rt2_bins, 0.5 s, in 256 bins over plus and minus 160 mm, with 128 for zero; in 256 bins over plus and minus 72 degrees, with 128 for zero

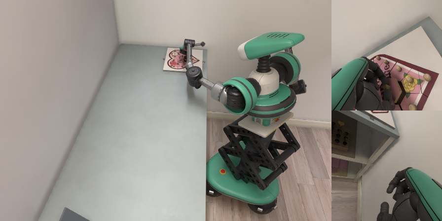R 341 -402 884, 1 -1 -100, 97 25 0, 10, tips 18 29 107, 18 65 108, 6 43 74, -10 40 66, -21 39 59. L 733 -31 855, 4 -2 -100, -85 52 -5, 2, tips 18 -34 106, 19 -56 108, 7 -44 67, -10 -41 59, -21 -41 54. Base. Camera -474 1128 1942, 56 -44 -70, -62 -79 0

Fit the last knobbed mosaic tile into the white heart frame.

0 128 128 128 128 128 128 229 128 128 128 128 128 128 128 128 128 128 128 128 128 128 128 128 128 121 128 128 128 255 128 128 128 128 128 128 128 128 128 128 128 128 128 128 128 128 128 128
